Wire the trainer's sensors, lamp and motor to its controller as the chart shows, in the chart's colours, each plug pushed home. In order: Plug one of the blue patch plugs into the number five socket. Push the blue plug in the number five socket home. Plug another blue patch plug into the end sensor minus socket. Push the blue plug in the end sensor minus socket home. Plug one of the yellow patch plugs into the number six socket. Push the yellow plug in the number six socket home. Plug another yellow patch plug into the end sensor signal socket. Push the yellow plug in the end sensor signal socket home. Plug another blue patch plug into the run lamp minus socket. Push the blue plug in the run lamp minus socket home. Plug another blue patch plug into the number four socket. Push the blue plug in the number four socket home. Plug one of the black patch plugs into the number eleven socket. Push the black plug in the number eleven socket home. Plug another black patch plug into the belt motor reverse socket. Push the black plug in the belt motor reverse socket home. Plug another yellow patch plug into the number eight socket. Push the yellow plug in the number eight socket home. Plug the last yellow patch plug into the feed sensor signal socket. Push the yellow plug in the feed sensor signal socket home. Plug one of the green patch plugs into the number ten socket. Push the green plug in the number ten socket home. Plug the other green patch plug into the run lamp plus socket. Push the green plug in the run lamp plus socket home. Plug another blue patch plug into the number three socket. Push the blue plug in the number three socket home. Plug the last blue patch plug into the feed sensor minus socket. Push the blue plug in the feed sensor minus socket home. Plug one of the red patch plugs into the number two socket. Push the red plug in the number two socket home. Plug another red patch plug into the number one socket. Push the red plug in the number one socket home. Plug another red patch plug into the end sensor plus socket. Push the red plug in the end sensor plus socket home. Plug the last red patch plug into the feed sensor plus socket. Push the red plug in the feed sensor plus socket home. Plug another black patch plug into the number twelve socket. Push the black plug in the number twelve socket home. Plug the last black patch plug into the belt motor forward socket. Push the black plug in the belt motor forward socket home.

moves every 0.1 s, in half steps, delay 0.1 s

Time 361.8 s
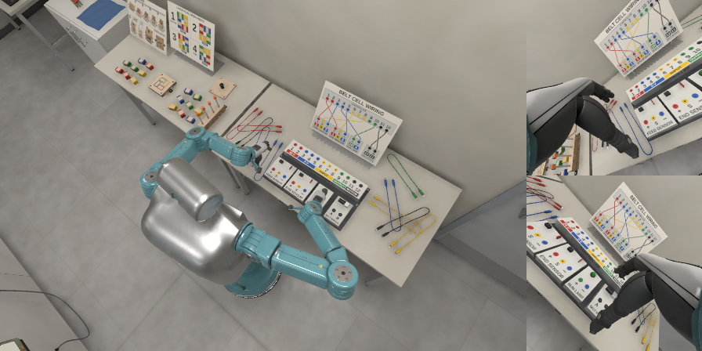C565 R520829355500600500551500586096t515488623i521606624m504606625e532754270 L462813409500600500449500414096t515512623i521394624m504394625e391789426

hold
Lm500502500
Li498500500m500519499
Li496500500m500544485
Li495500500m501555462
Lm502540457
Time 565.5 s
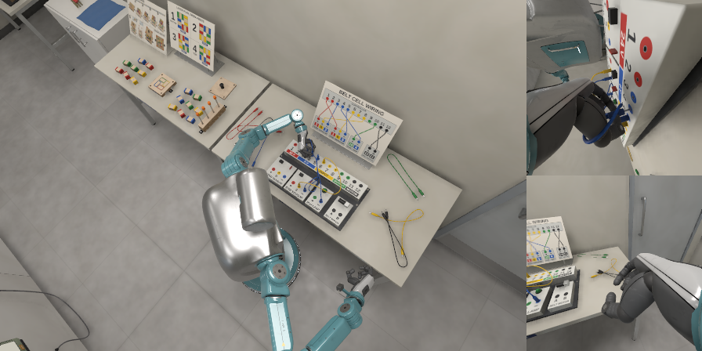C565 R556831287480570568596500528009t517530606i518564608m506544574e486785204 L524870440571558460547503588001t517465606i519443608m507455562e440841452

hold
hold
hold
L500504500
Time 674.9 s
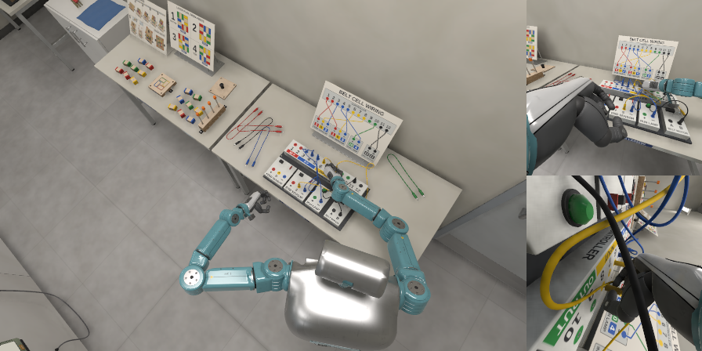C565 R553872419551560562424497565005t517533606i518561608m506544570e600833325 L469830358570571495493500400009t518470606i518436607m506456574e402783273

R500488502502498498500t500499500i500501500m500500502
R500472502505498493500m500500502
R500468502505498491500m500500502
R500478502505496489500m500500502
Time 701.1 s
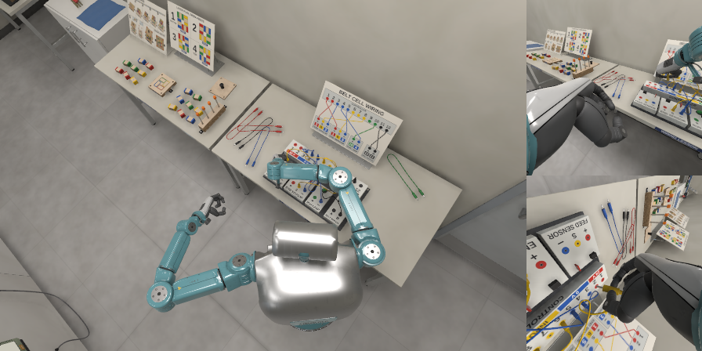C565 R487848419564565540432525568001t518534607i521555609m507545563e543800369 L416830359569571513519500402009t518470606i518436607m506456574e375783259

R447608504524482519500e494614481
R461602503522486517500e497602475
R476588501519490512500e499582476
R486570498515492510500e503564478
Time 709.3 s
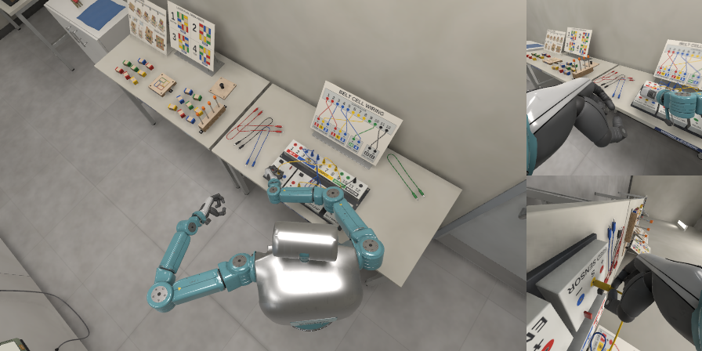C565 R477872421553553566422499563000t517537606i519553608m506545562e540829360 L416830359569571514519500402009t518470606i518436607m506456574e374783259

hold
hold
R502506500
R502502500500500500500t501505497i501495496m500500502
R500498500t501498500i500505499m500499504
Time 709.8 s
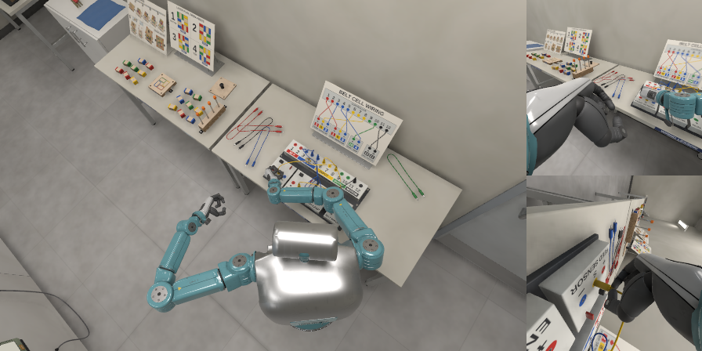C565 R477872421553553566422500563000t517537606i519553608m506545562e540829360 L416830359569571514519500402009t518470606i518436607m506456574e374783259

R498492498t500493501i499512500m500499507
R495480495t500491501i499512500
R493468491i499508500m500500506
R489460489t500498500m500500505
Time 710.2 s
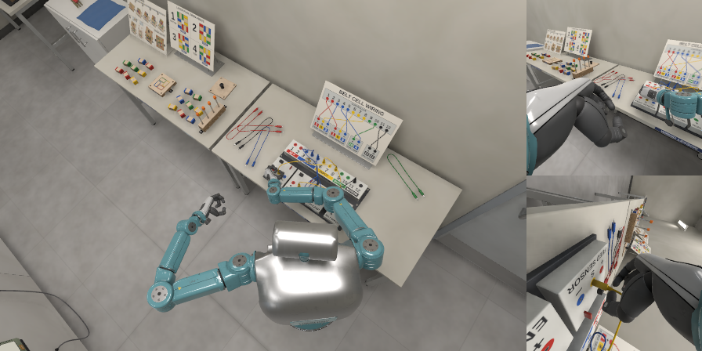C565 R476870421553553566422499563007t518531606i518563608m506544569e540828361 L416830359569571513519500402009t518470606i518436607m506456574e375783258

R490458487i499500500m500500504
R493472491i500499500
R498490498
hold
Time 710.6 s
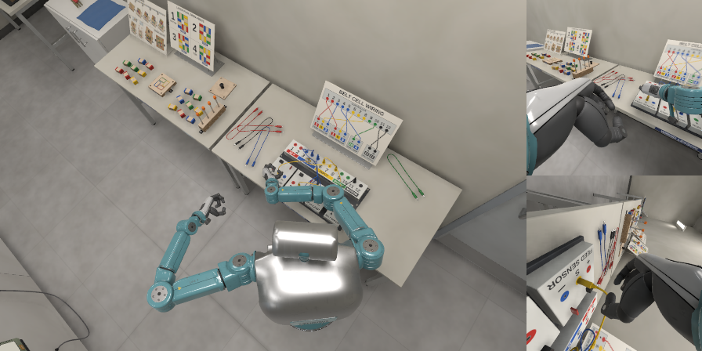C565 R475862418553553566422499563010t518529606i517565608m506543574e539825362 L416830359569571514519500402009t518470606i518436607m506456574e374782258

hold
Rt500499501i500501502
Rt500493509i498509511
Rt501479517i497524517
Rt500470516i498532513
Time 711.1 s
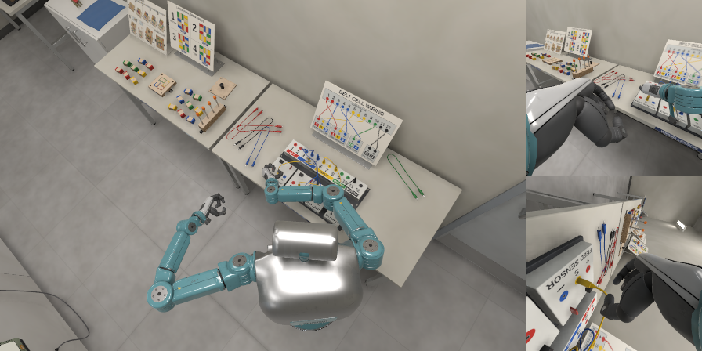C565 R475862418553553566422499563018t518525612i516571616m506543574e539825362 L416830359569571513519500402009t518470606i518436607m506456574e375782259

Rt500471508i500526505
Rt498480501
Rt497489498i500507498
hold
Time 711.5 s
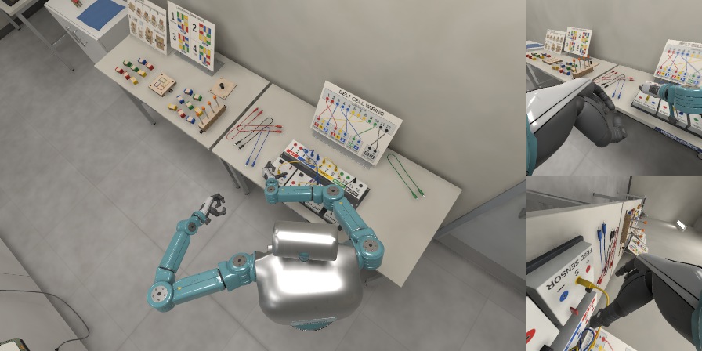C565 R475862418553553566422499563068t517490624i515603625m506544574e539825362 L416830359569571513519500402009t518470606i518436607m506456574e375782259

hold
R488482484t499506501i500492502
R481464470500502500500t500512501i500485502
R504446466495504505500t500515501i500483501e510478513
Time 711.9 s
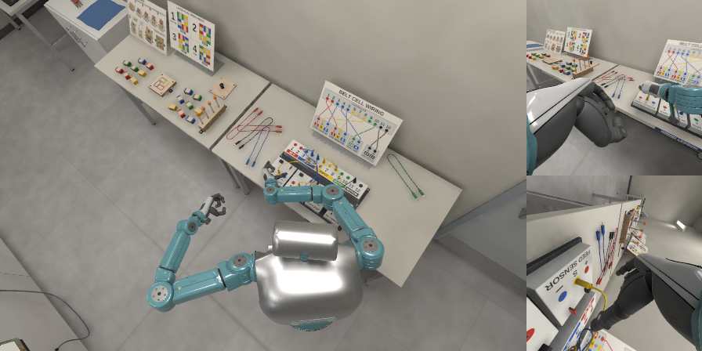C565 R473860416553553566422499563065t515492624i515601625m506544574e539825362 L416830359569571513519500402009t518470606i518436607m506456574e374783259

R544436473492508513500t500512500i500488500e547478526
R583436478488512517500t500512500i500489500e581486528
R605444478486514518500t500513500i500488500e600494524
R617454480483516520500t500513500i500488500e607500515
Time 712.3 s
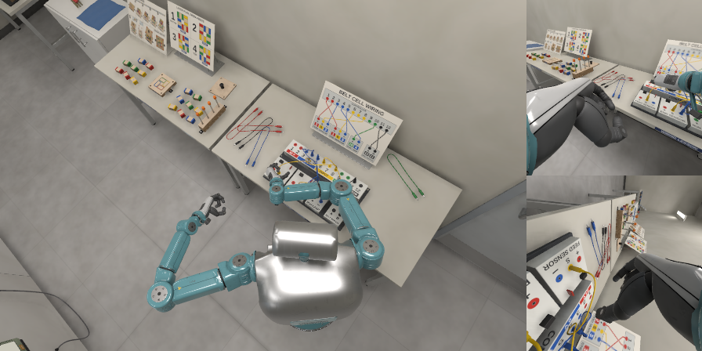C565 R487847410551564558427496568036t515511624i515580625m506544574e553821367 L416830359569571513519500402009t518470606i518436607m506456574e375783259

R623464478483516520500t500510500i500488500e610504505
R625474479482518518500t500509500i500488500e609506495
R627480479482520518500t500509500i500494500e607506485
R627484479484524518500t500509500i500495500e606508476
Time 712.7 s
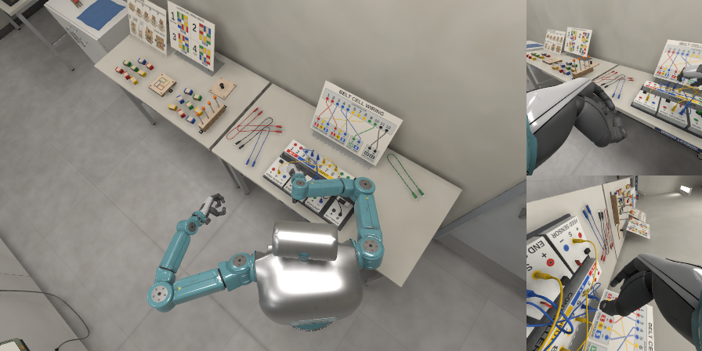C565 R512841405546577544436495577017t515523625i515567626m506544574e576822366 L416830359569571514519500402009t518470606i518436607m506456574e375783258

R627488479484526518500t501505499i501492498m500500499e605508468
R629494479484526518500t500501500i500497500m499500500e606506458
R629498481486528518500t500502500i500498500m500500501e605502448
R629502481486532518500t501511497i501491497m500500499e602498440
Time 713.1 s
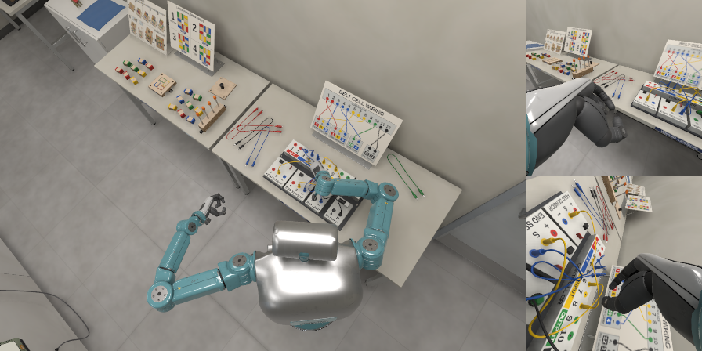C565 R535839401542586529449496586010t515528624i516562625m506543574e593824361 L416830359569571513519500402009t518470606i518436607m506456574e374783258

R627504479486536518500t500501500i500501500m500500501e599492433
R627508479488538517500t500499501
R625512479490538515500m500500501
R625516479492540513500
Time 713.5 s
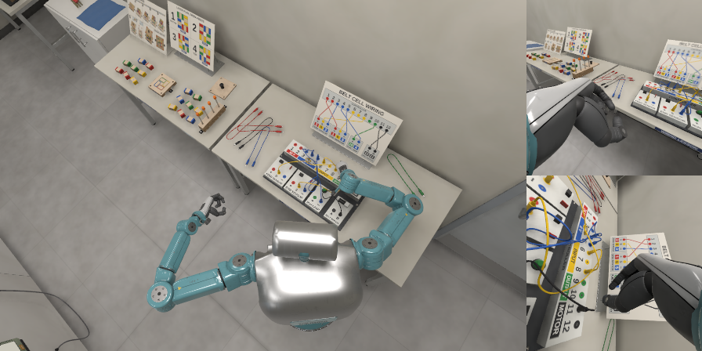C565 R562841396535593511473499596007t515531624i516562625m506543575e614822347 L416830359569571513519500402009t518470606i518436607m506456574e374783259

R624518476493544511500
R624522476495546509500
R622524474495548507500
R620528470495550505500
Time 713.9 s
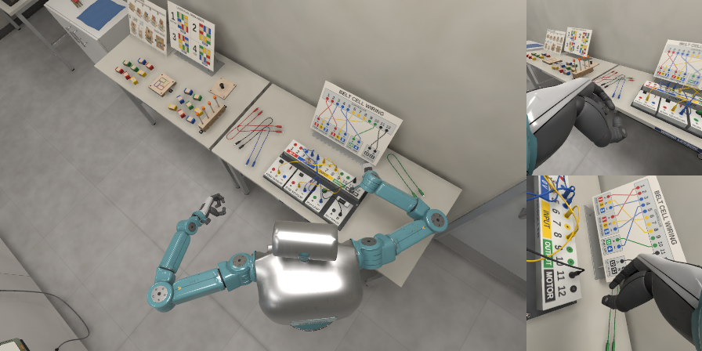C565 R588845391528596496504502600008t515530625i516563625m506543575e630815328 L416830359569571514519500402009t518470606i518436607m506456574e374783258

R619530468497552506500
R619534468500552502500
R617538466500554500500
R613544463500554498500
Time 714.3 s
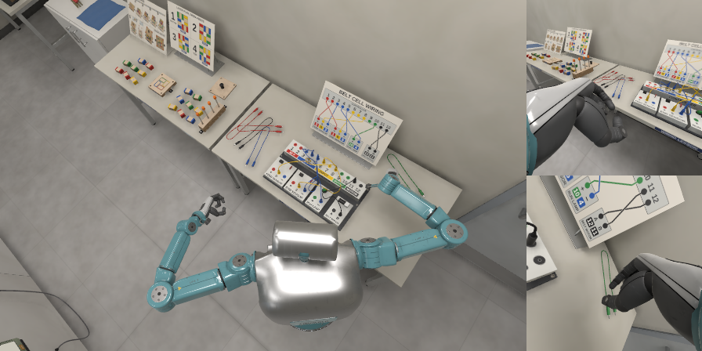C565 R613852384521597485541505591008t515530625i516563625m506543575e638798312 L416830359569571514519500402009t518470606i518436607m506456574e374783258

R611548463498554496500
R609556467499556494500
R602562470501556494500
R585568478501550494500
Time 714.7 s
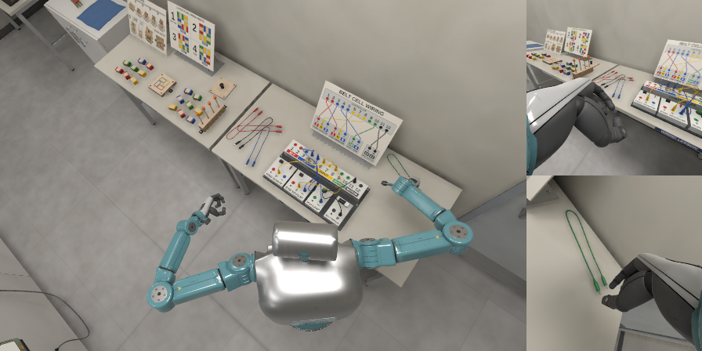C565 R636863377516596477574504567008t515530625i516563625m506543575e639789308 L416830359569571514519500402009t518470606i518436607m506456574e374783259

R568568488499544492500
R547560497497534494500
R528550503497526496500
R514528504498514496500
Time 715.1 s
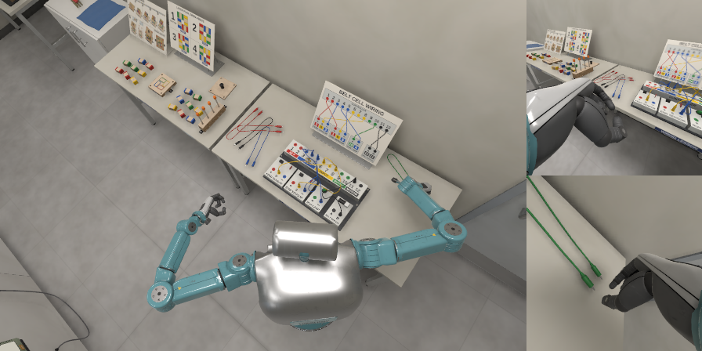C565 R650877374512595472591501541008t515530625i516563625m506543575e638802312 L416830359569571513519500402009t518470606i518436607m506456574e374782259

hold
hold
R498502500
R498502500
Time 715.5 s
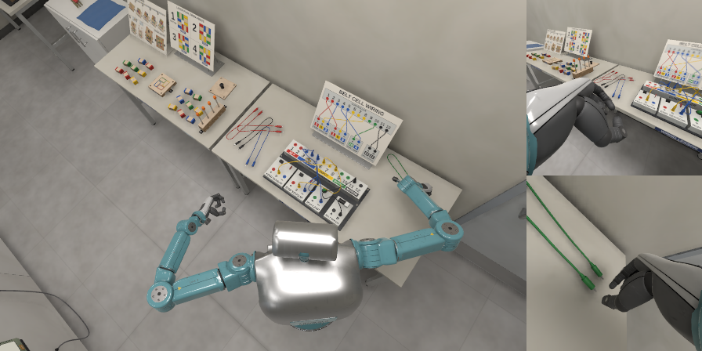C565 R651878375512595472592500539008t515530625i516563625m506543575e638804313 L416830359569571513519500402009t518470606i518436607m506456574e374782258

hold
hold
hold
R496504516
R492510529
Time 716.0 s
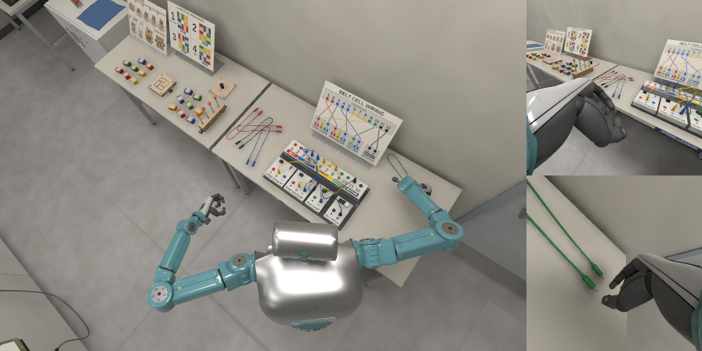C565 R650878375512595472592500539008t515530625i516563625m506543575e638804313 L416830359569571513519500402009t518470606i518436607m506456574e374782259

R492518533
R492524529e487534525
R496530520
R497530512
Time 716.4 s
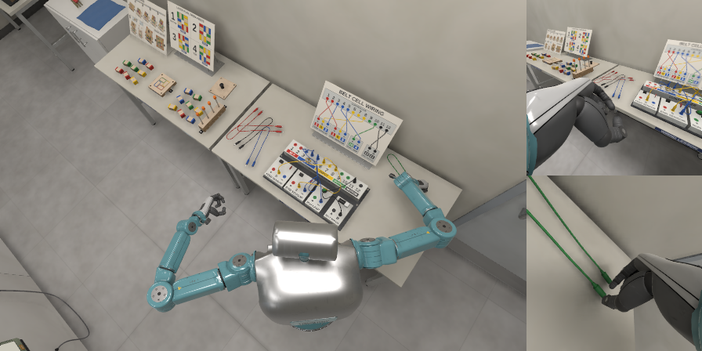C565 R649884382512595471592500539008t515530625i516563625m506543575e635813318 L416830359569571513519500402009t518470606i518436607m506456574e374782259

R498526504
R500516502
R500508500
hold
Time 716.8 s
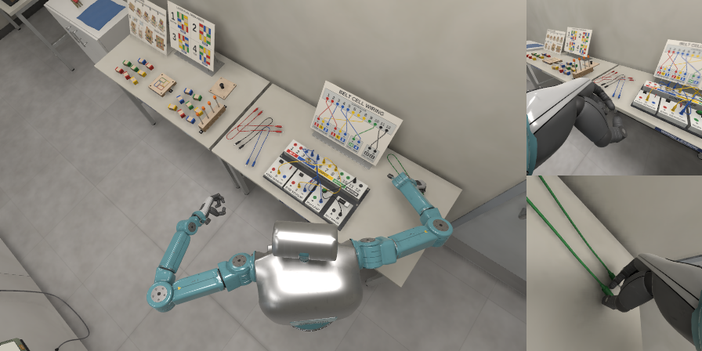C565 R648887382512595472592500539009t514530625i516563625m506543575e634815319 L416830359569571514519500402009t518470606i518436607m506456574e374782259

hold
Rt501507499i500496500
hold
Rt501507500i500495500
Rt500504500i500495500
Rt500502500i501494500
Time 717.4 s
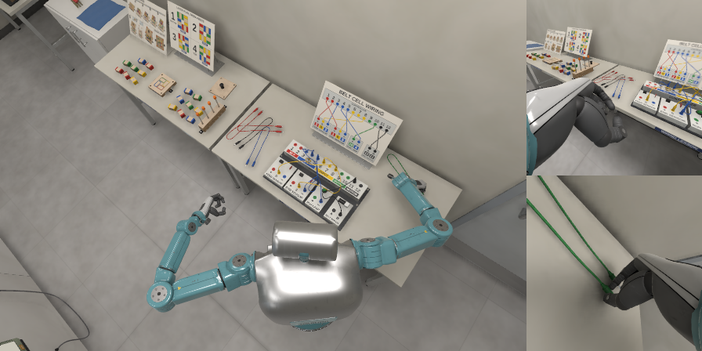C565 R649887382513595472592499539001t515536624i515561626m506543575e634815319 L416830359569571513519500402009t518470606i518436607m506456574e374782259

Ri500497499
Rt501505498i501494497m500500498
Rt501509497i502490496m500500497
Rt501511496i502489496m500500497
